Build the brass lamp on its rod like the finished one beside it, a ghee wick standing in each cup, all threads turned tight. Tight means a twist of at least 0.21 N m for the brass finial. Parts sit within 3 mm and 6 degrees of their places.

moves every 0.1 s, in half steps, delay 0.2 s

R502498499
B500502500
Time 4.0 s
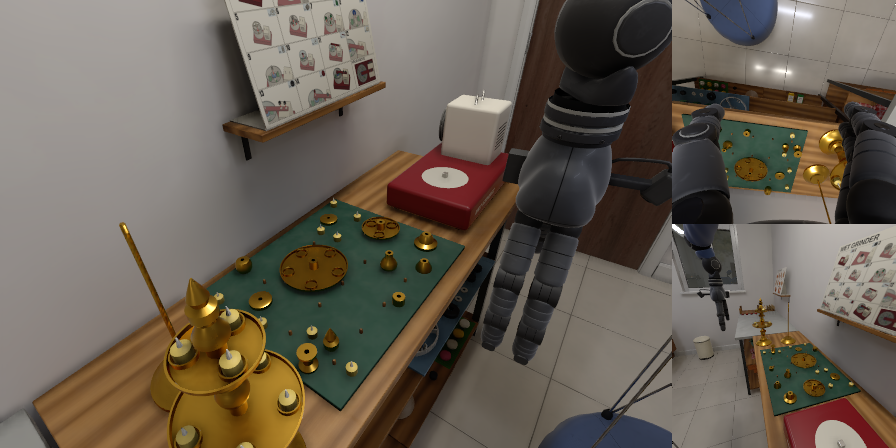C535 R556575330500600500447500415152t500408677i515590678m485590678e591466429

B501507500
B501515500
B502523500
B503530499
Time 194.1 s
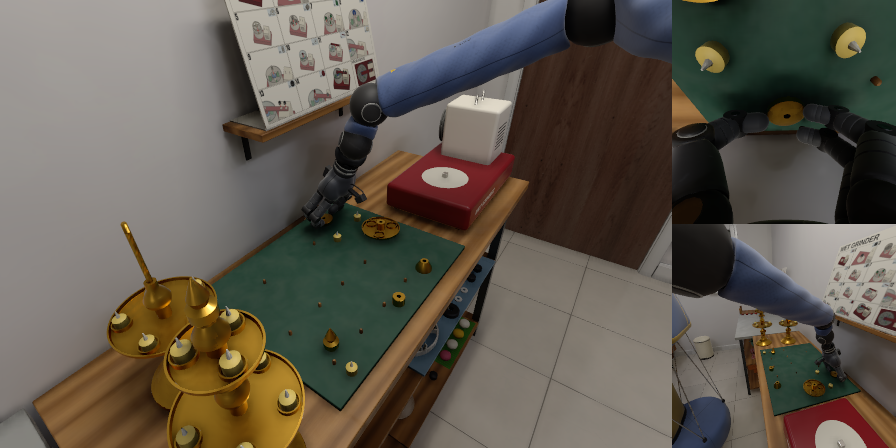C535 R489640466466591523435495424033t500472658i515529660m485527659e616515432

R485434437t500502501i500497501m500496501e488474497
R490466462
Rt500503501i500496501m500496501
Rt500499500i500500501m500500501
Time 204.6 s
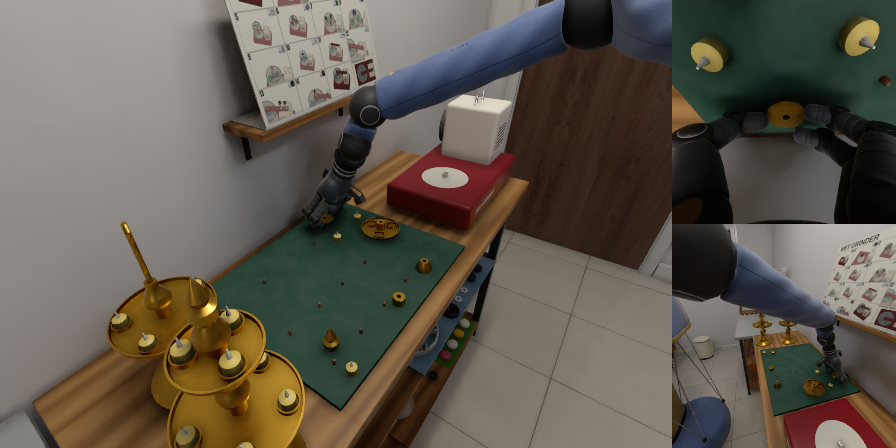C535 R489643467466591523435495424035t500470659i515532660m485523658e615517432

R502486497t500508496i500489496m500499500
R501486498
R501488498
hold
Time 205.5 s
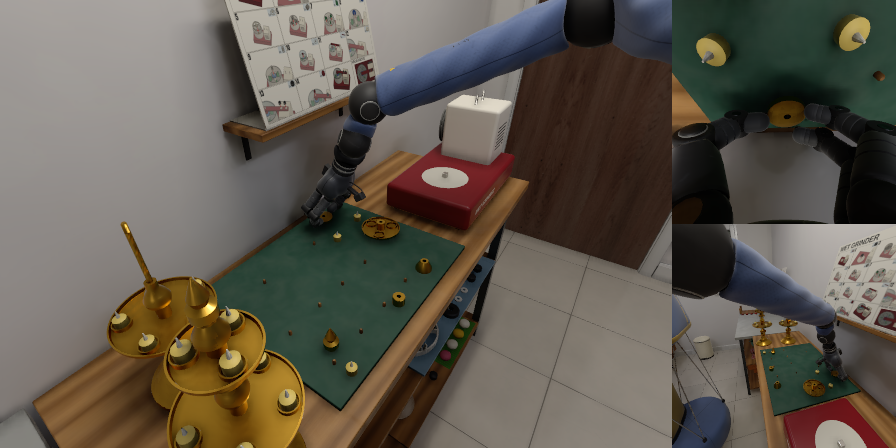C535 R489641467466591523435495424034t500471659i515533661m485522658e616516432

R500456493e496482499
R499454487
R491450467
R484448448
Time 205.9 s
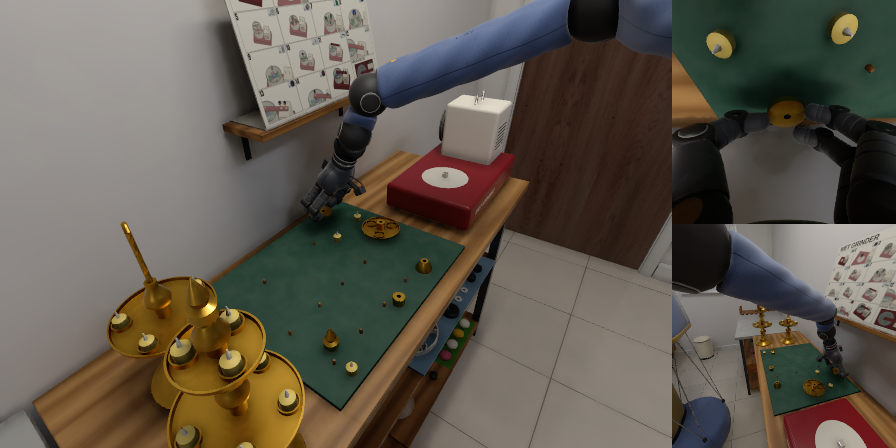C535 R489635467466591523435495424034t500471659i515533661m485522658e617513432

R481444432
R480442423e479474495
R476440421e477472494
R476440421e476472493
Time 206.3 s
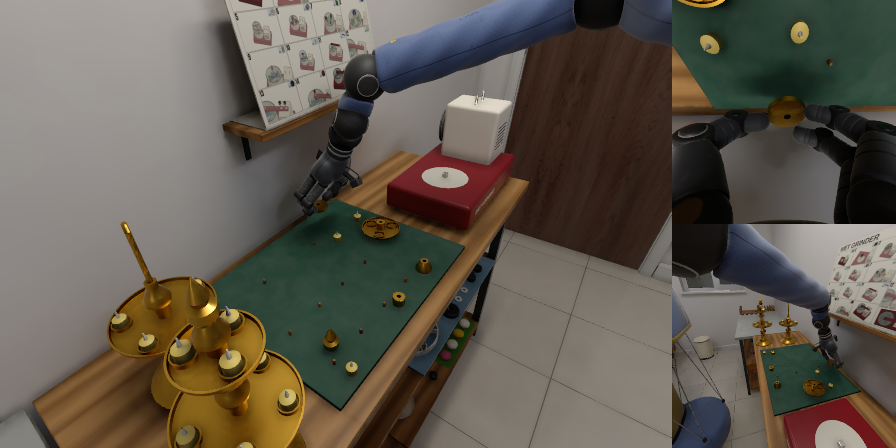C535 R486625457466591524435495424034t500471659i515533661m485522658e617509432

R477442419498498499500
R477440419t500507497i500487495
R476440421
R472440420e460470487
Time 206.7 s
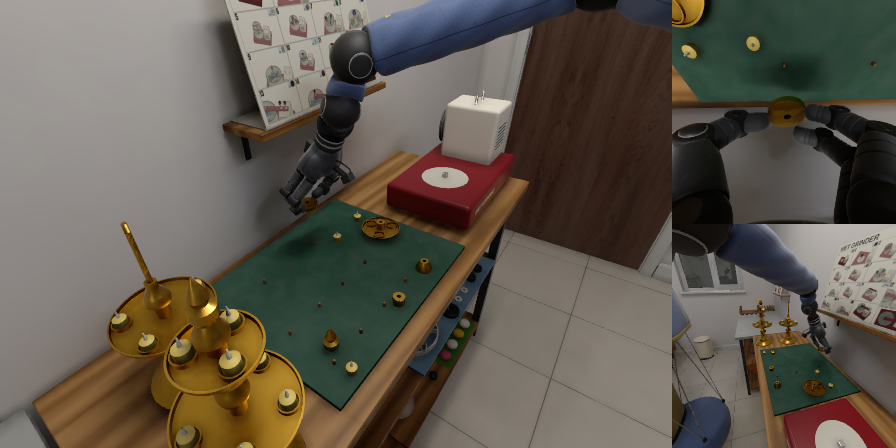C535 R481612440466591523435495424034t500471659i515533661m485522658e613502431

R472442420e457466485
R471440422500498500500e455470484
R470440424498496499500e458470484
R467440427498494499500
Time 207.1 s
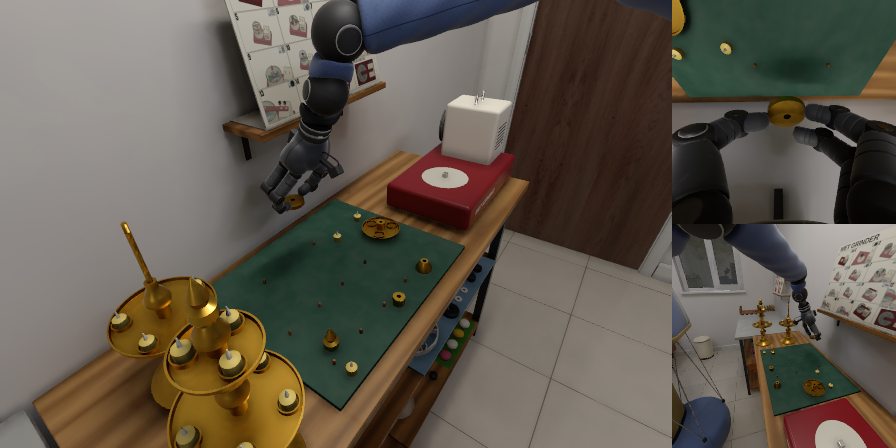C535 R475600423466591523435495424034t500471659i515533661m485522658e605494428

R468446433500482500500
R471450439500468500500
R472448442500462500500
R470450444500462500500e487480491
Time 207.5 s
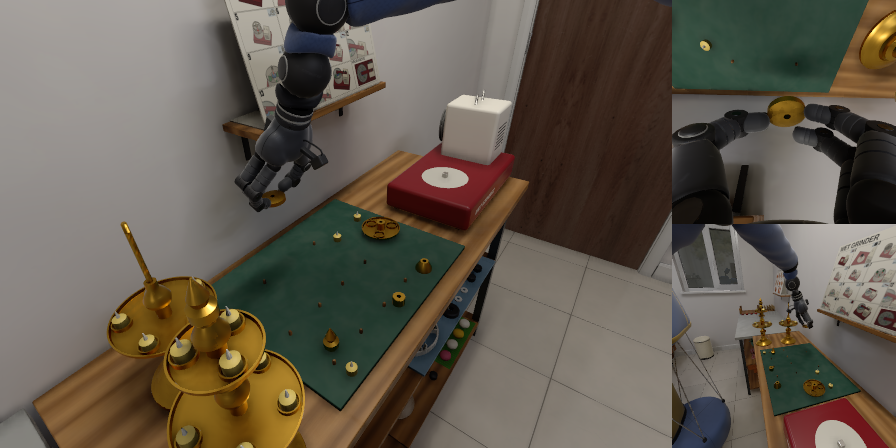C535 R468588408464591521441495419034t500471659i515533661m485522658e598488425

R466450443500462500500e483478489
R466450443500462500500e482486490
R466450443500464500500e481486489
R465452445500464500500e477482487
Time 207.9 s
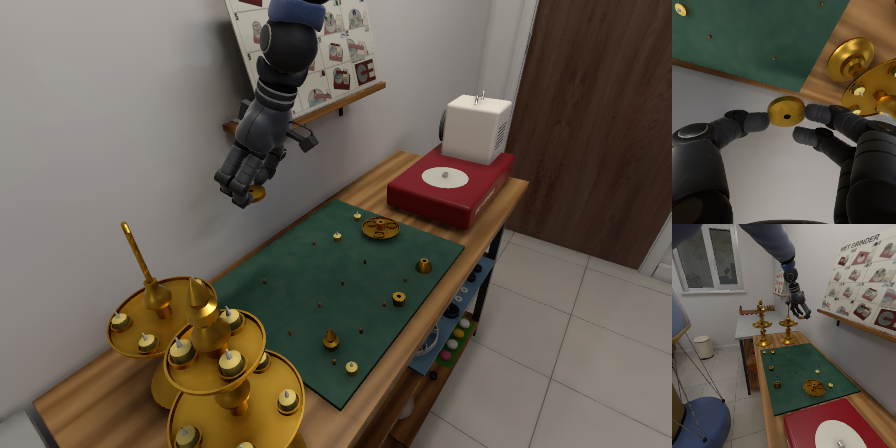C535 R460578395460591510466496406034t500471659i515533661m485522658e595482422

R464452446500462500500e476482486
R462448445499462502500e470486484
R462448445497462501500e466486482
R462452445500462500500e464480478
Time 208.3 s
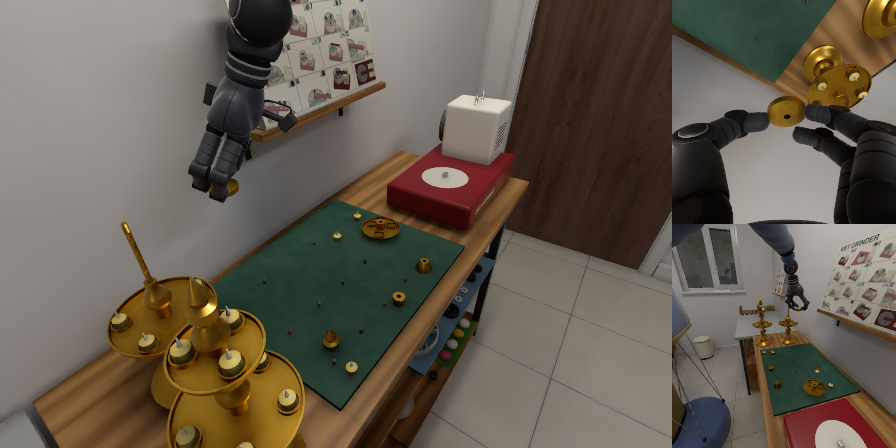C535 R453568384459591499494496400034t500471659i515533661m485522658e589478419

R462452445500462500500
R462450445500464500500
R462452445500464500500
R462456443499466502500
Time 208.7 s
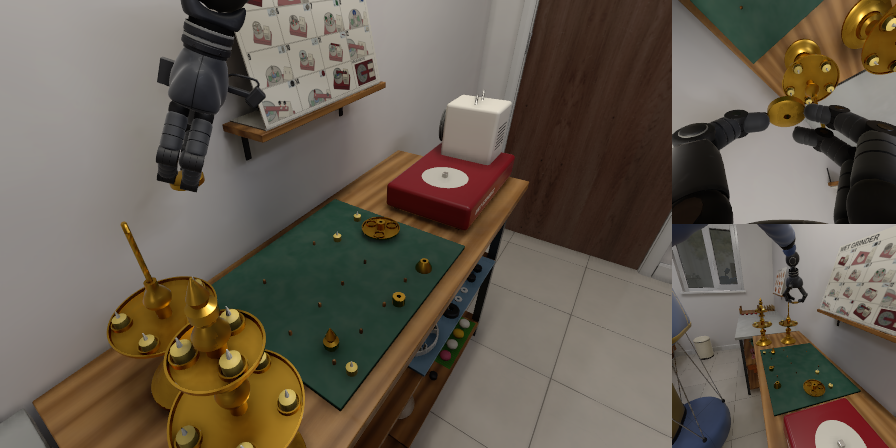C535 R444558372462591486523495403034t500471659i515533661m485522658e581472414

R462470435499476502500e450484466
R465484430500486500500
R474494442
R484498460
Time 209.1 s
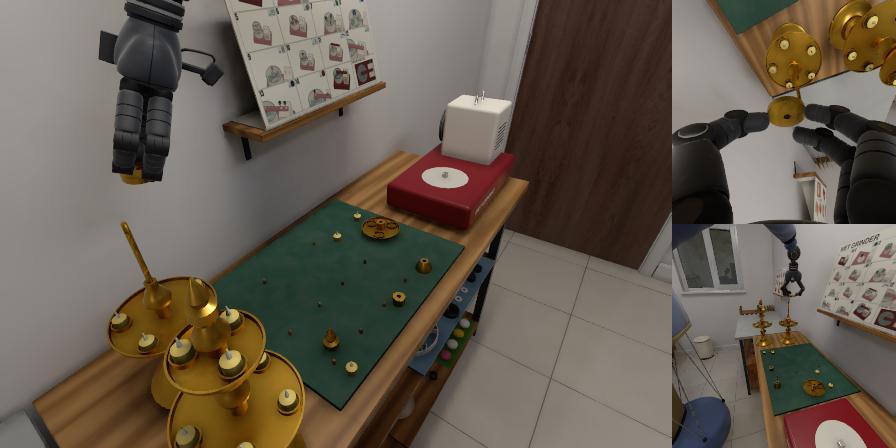C535 R435550359466591477546495411034t500471659i515533661m485522658e571467406

R492498480
R498498489
R500498493
hold
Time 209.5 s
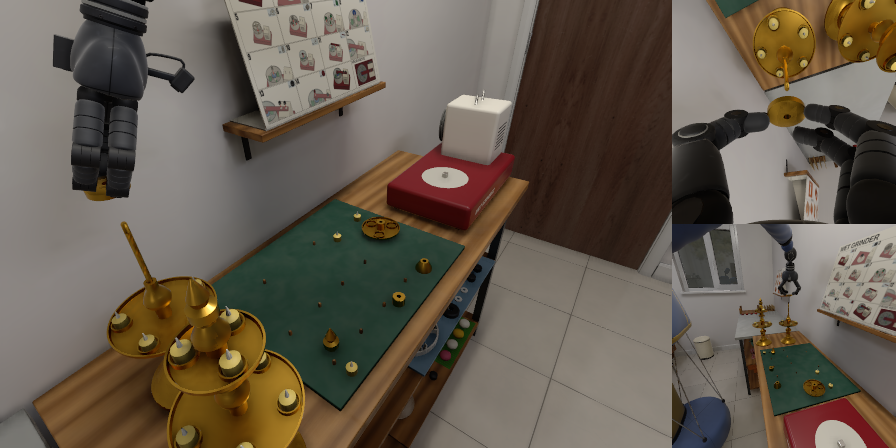C535 R431549350467591477548495413034t500471659i515533661m485522658e564467402

hold
R501496496
hold
hold
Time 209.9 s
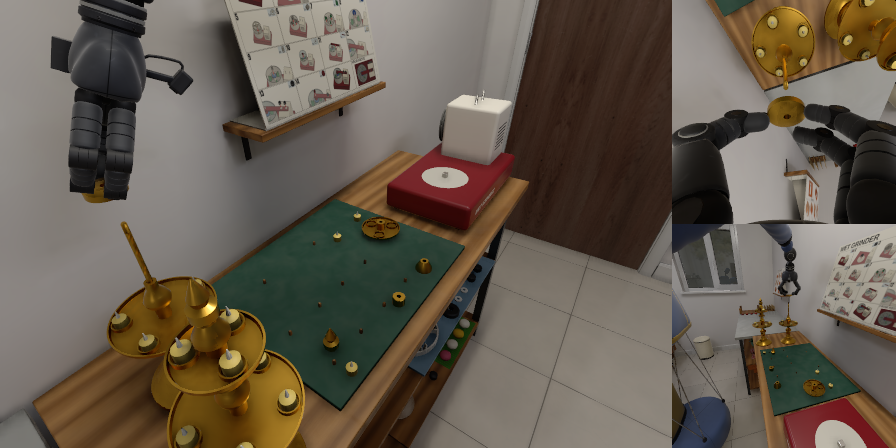C535 R430550350467591476548495412034t500471659i515533661m485522658e564467402

R504502498495500497500
R506506499493500493500
R503514499495500494500
R501518496
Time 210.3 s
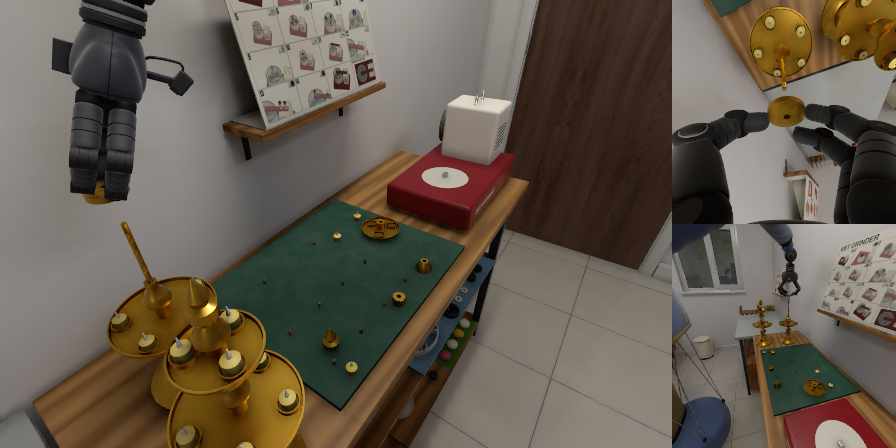C535 R431551350469591474548491413034t500471659i515533661m485522658e563468402

R501522496
R502520497
R502520497
R501520498
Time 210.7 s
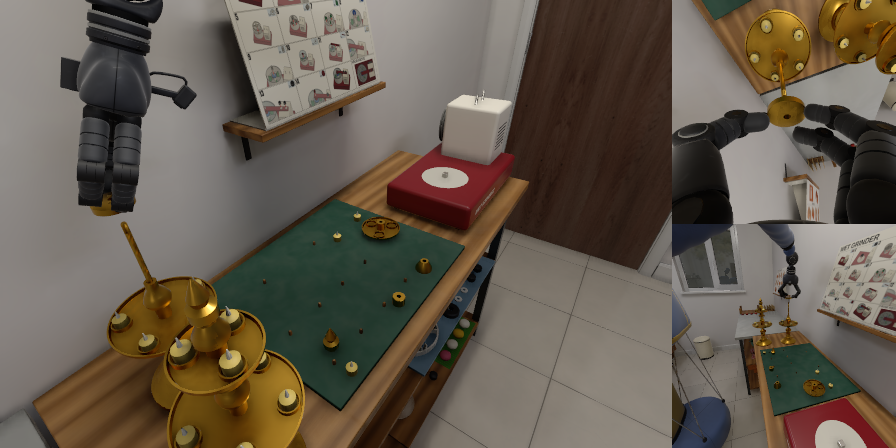C535 R431555350470591473548490413034t500471659i515533661m485522658e563471403

hold
R501500498
hold
hold
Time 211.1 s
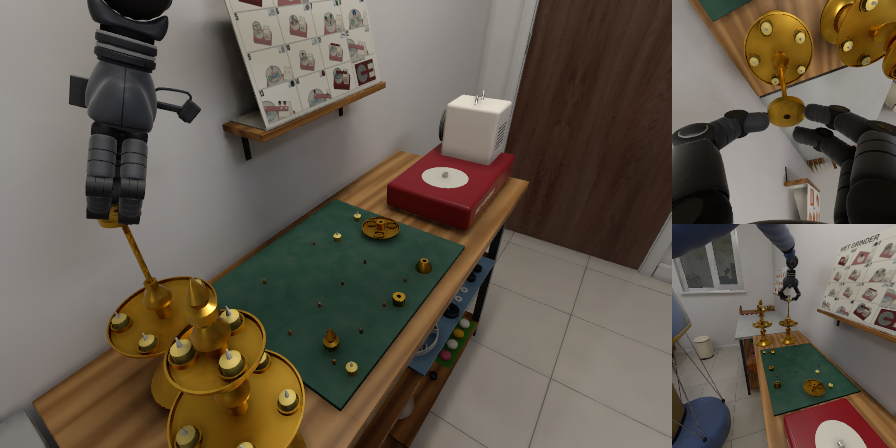C535 R431559350470591473548490413034t500471659i515533661m485522658e562473404

R501498496t500507498i500487494
R501502496
R502506494
R501506496
R502504497e497506501
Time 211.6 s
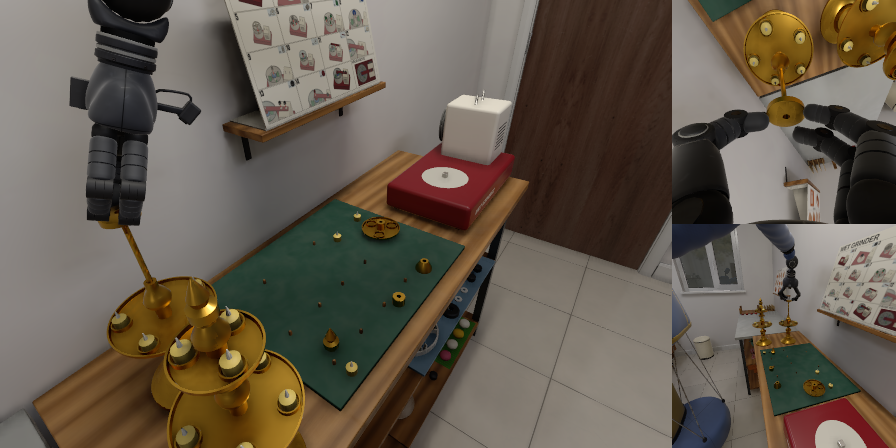C535 R431560349470591473548490413034t500470661i515532661m485522658e562474404

R502504497e500502500
R502504497
R499504497
R499504497
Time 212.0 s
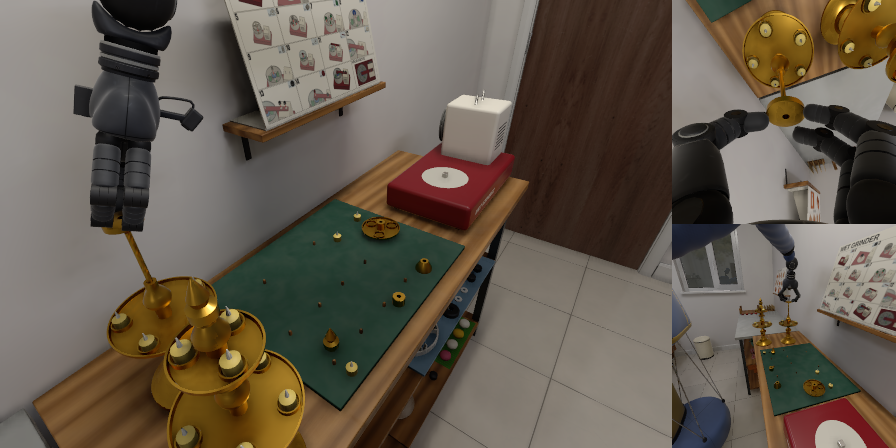C535 R431562349470591473548490413034t500470661i515532661m485522658e562474404

hold
hold
hold
R501522496
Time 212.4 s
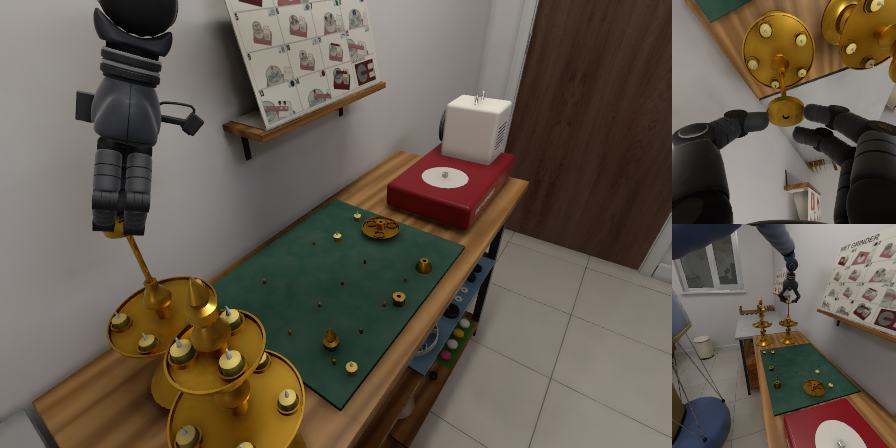C535 R431563349470591473548490413034t500470661i515532661m485522658e562475404

R499554497
R501576498
R501578498e490546510
R499562497e493536507
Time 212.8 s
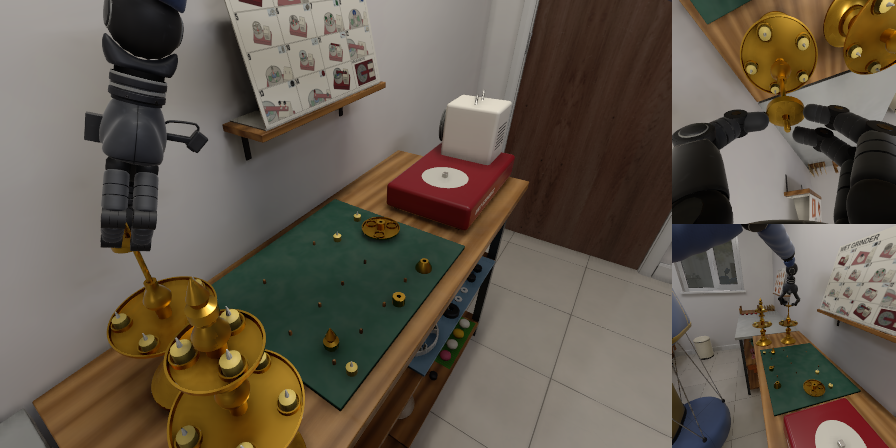C535 R431574349470591473548489413034t500470661i515532660m485522658e561481406

R502544497e494530505
R501528498e495524504
R499518497e496516502
R501508496
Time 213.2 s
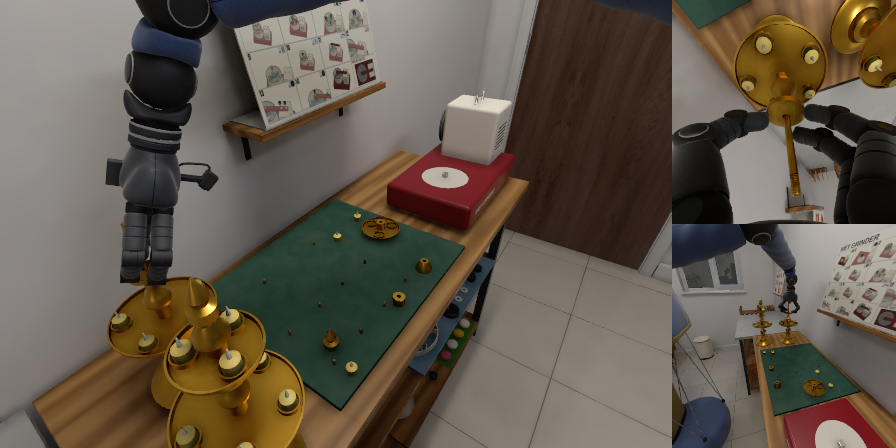C535 R431585349470591473548489413034t500471661i515532660m485522658e559487407

Rt500508495i500489496
R501498498
hold
Rt500506497i500491497
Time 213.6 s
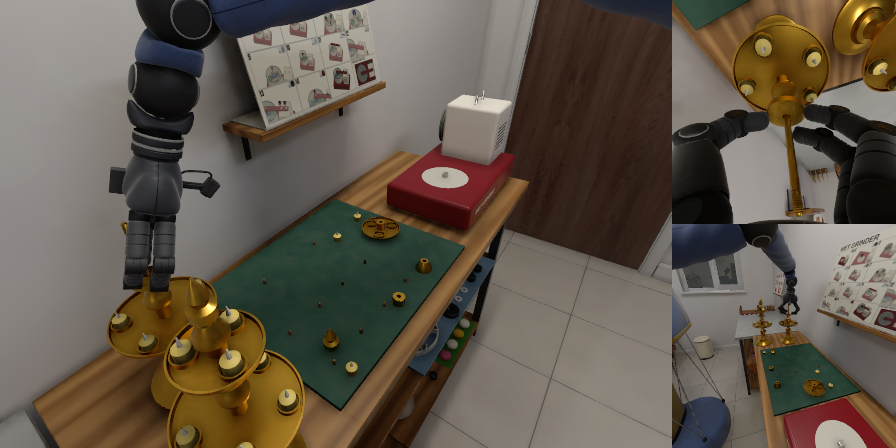C535 R431587349470591473548490413034t500471660i515532661m485522658e559487407

R501498496t500502500i500497499
Rt500499501i500501500m500501500
Rt500497500i500502500m500502500
Rt500496500i500504501m500504500
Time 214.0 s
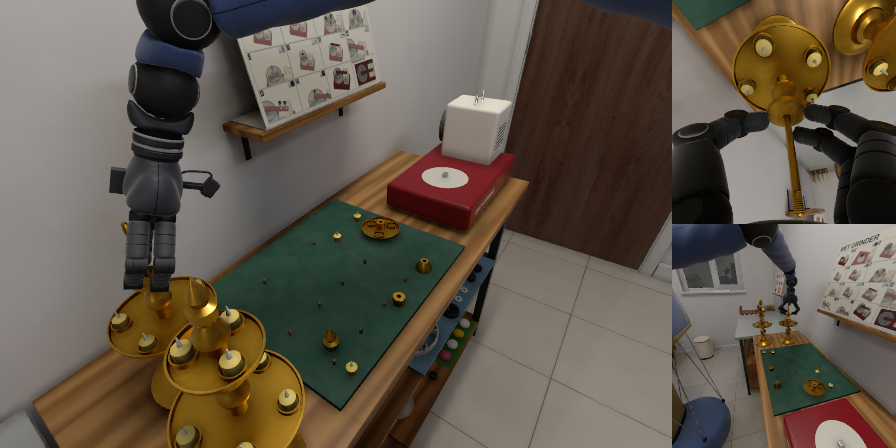C535 R431587349470591473548490413034t500471660i515533661m485522658e559487407

Rt500495500i500505504m500505500
Rt500495499i500504504m500509501
Ri500500499m500509502
Ri500497496
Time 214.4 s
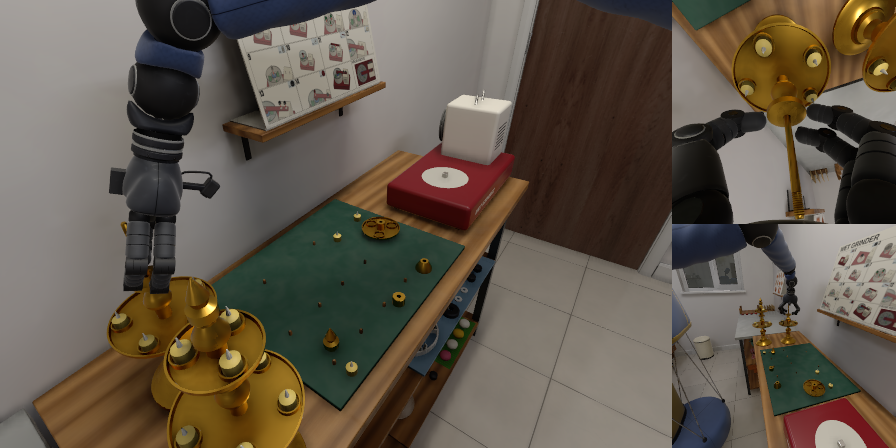C535 R431587349470591473548490413043t500466660i515537663m485526658e559487407

hold
hold
R509480504
R519464511
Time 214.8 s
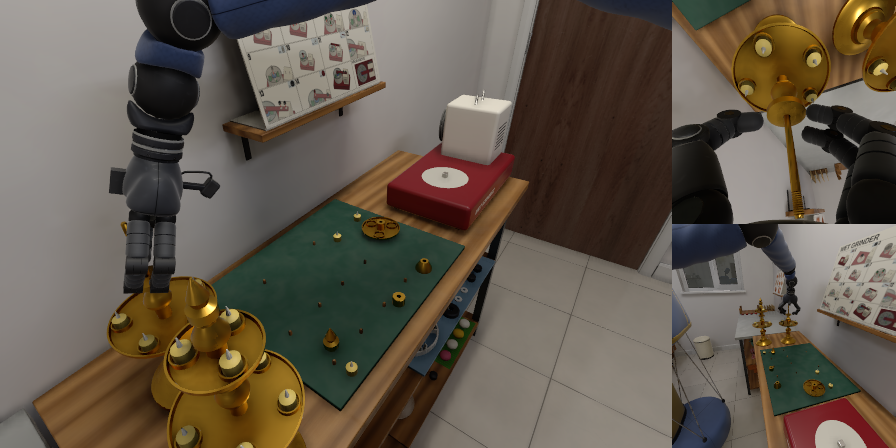C535 R431587349470591473548490413048t500464659i515535660m485534660e559487407

R540464523
R562480530
R579504534502500497500e561500534
R588526533506500495500e561500532
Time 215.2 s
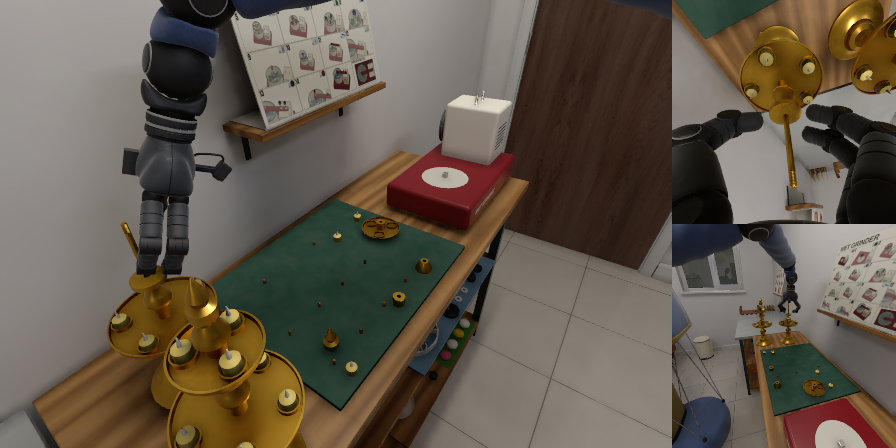C535 R440581354470591473548490413048t500464659i515535660m485534660e569485412

R591542530507500493500e553510529
R589548529507500490500e550514526
R589550526507500490500e545516523
R589550526508498491500e546514521
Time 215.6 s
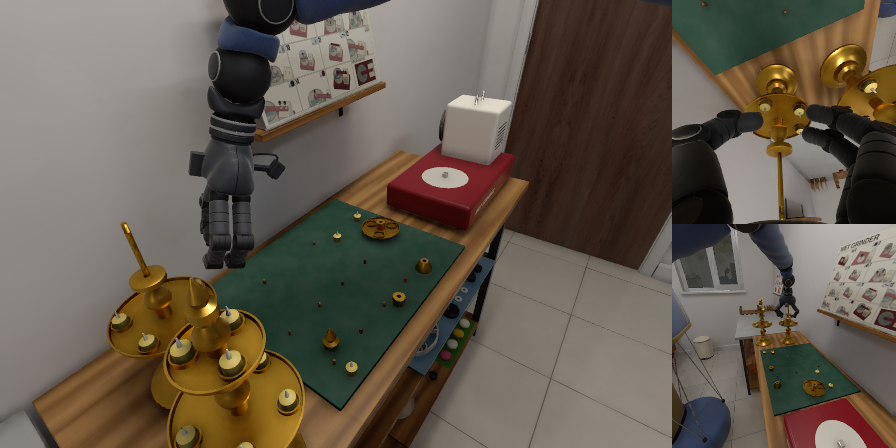C535 R457588361473593477547492412048t500464659i515535660m485534660e579485417

R589550526508498491500
R589550526508500491500
R589550526510500490500
R589550526508500488500e542514516
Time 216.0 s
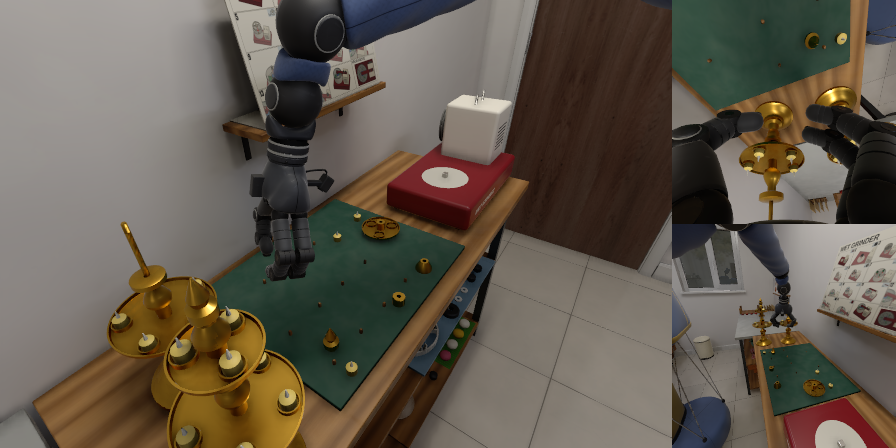C535 R479601369479596483547494412048t500464659i515535660m485534660e593489424

R590552527507500490500e545516516
R589550526508500491500e545522516
R589550526508500491500e548522515
R590550527508500491500e549520514
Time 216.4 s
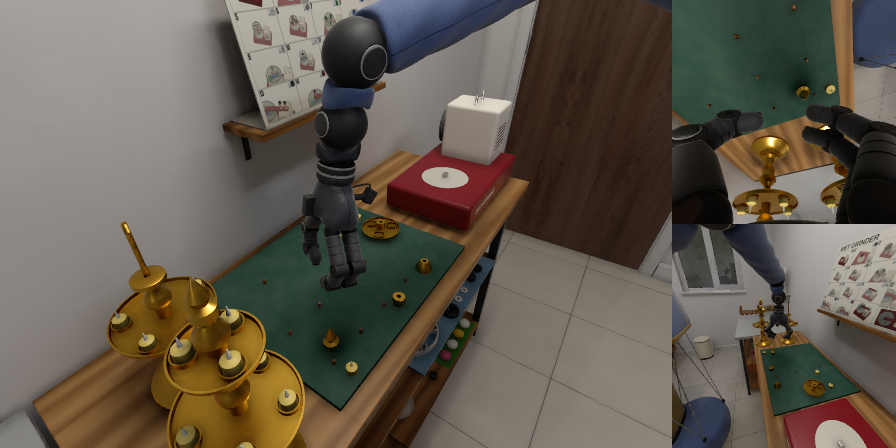C535 R497611375485598488547496412048t500464659i515535660m485534660e601491426

R589548526510500490500
R589550526510500490500
R589552526508500491500
R582550525508500491500e544522510
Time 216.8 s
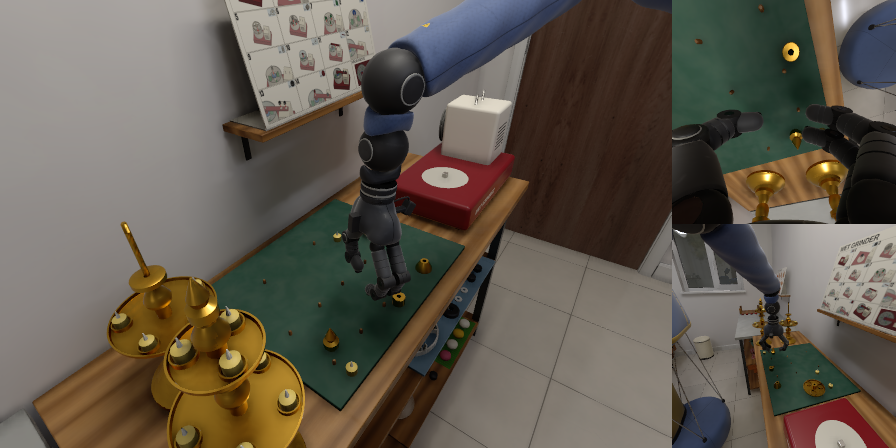C535 R516623381491599494547499412048t500464659i515535660m485534660e612495430

R553542514e523518506
R522534503502500497500
R506524499
R501512498
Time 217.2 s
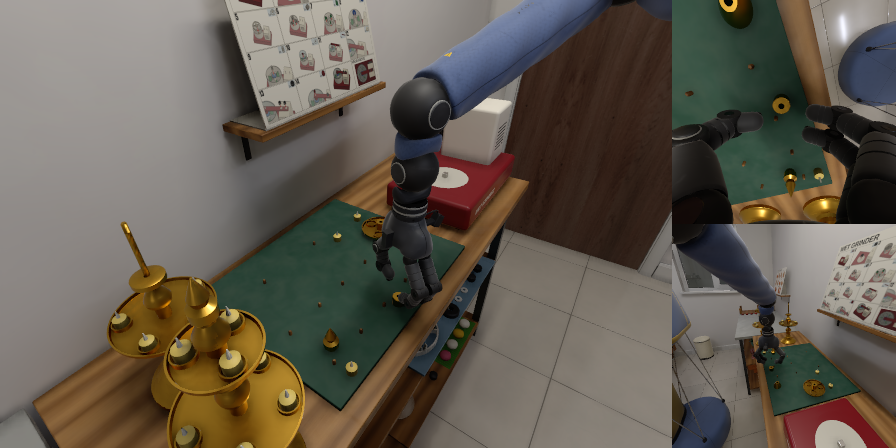C535 R531634386496600498547500412048t500464659i515535660m485534660e620500432

R501504498
hold
hold
hold
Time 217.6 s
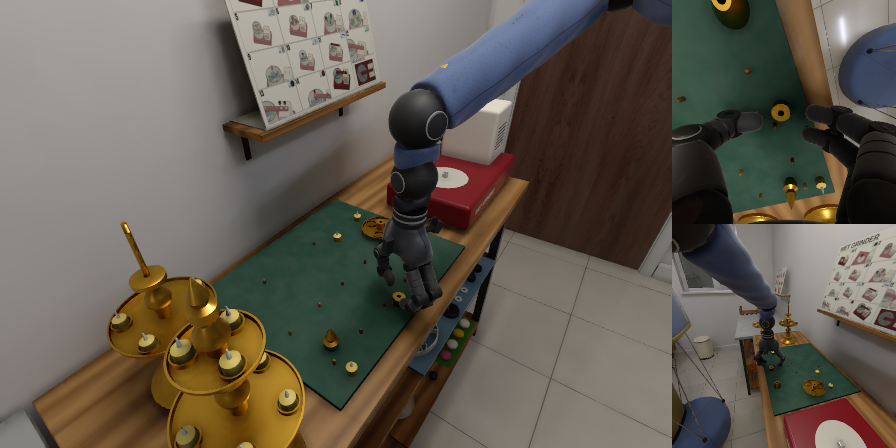C535 R531637386497600498547500412048t500464659i515535660m485534660e619502432

R500502500t500504499i500496500m500496500
R502508501t500505499i500495500m500495500
R502510501i500495500m500495500
R500510500t500506500i500495500m500495500e503522502
R500512500t500501500i500499500m500499500e503530502
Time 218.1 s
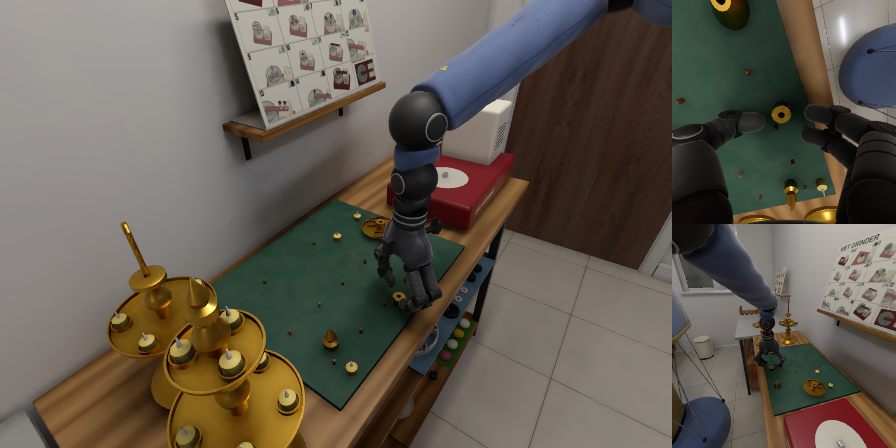C535 R532638386497600498547500412043t500466658i515532660m485531660e619503432

R500518500t500503499i500498499m500498499e503536502
R501518498t500499500i500499500m500499500e502530501
R501516498t500502499i500497499m500497499
R499506497500500500500t500502501i500498501m500499501
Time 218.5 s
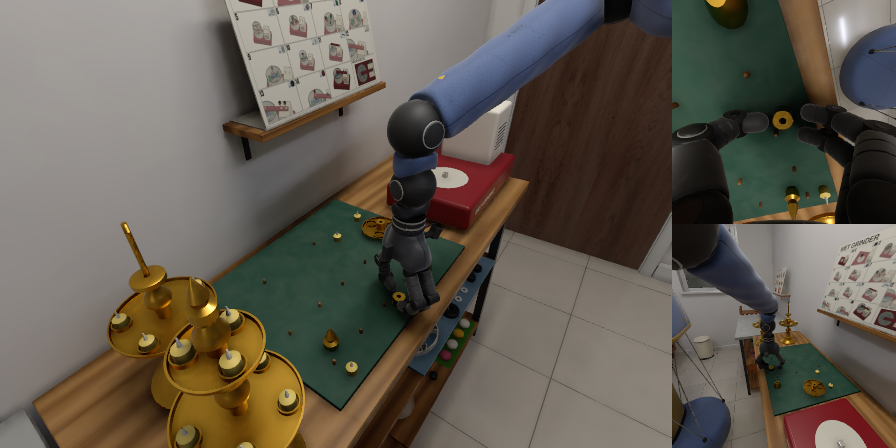C535 R531642387497600498547500412035t500470658i515528660m485528660e620508432

Rt500502500i500499500m500499500
Rt500501501m500500501
R501498498
hold
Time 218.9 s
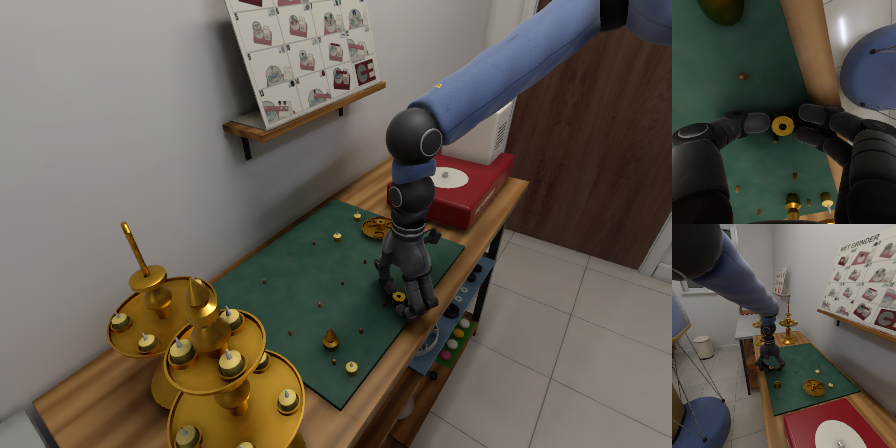C535 R531644387497600498547500412031t500472658i515526660m485526660e619510433

hold
hold
hold
R499498497
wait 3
Rt500508500i500492500m500491500
Rt500501499i500500501m500499499
Rt500502499i500498500m500498499
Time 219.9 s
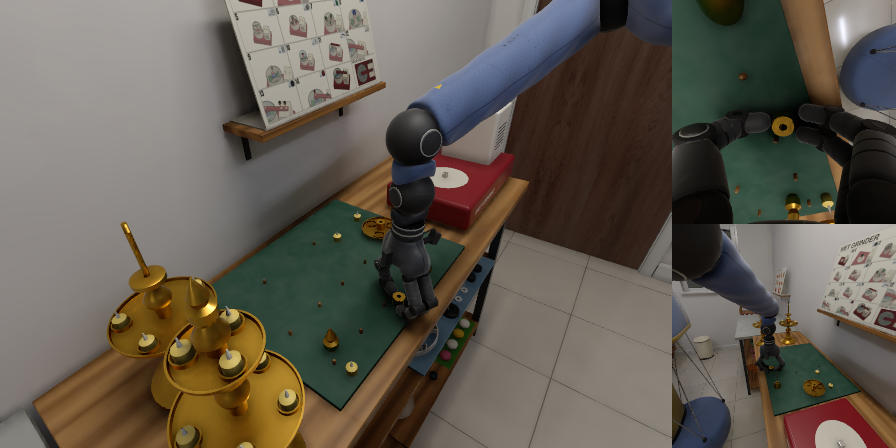C535 R531644387497600498547500412031t500472659i515526660m485526660e619510433

Rt500504498i500497499m500497499
Rt500506498i500495498m500495499
Rt500501501i500497500m500498501
Rt500497502i500496501m500501501
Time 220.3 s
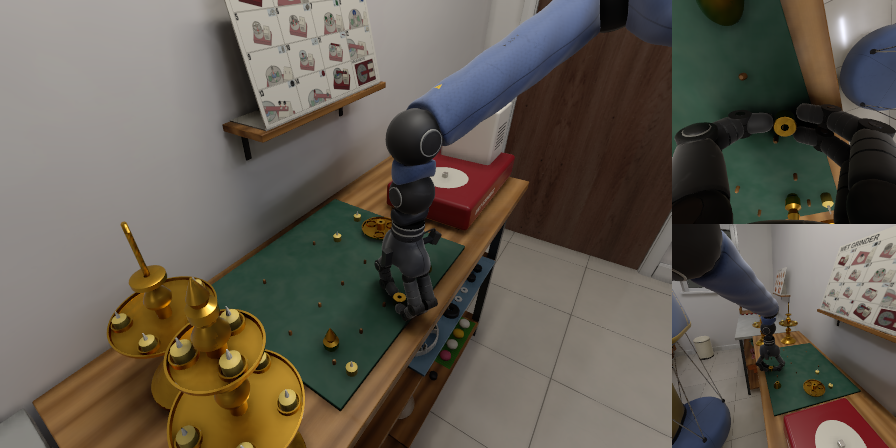C535 R531644387497600498547500412024t500476658i515523660m485522659e619510433

Rt500497501
Ri500496500
Rt500502499i500500499m500498499
Rt500505499i500499499m500496499
